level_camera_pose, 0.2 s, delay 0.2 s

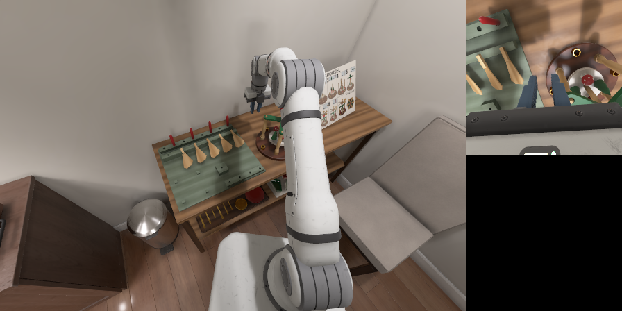R 107 585 730, -2 100 4, 96 1 28, 22. Camera 776, 0 79 61, 100 0 0
R527646433498600504596501528022

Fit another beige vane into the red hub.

R507666431497600505591500541022
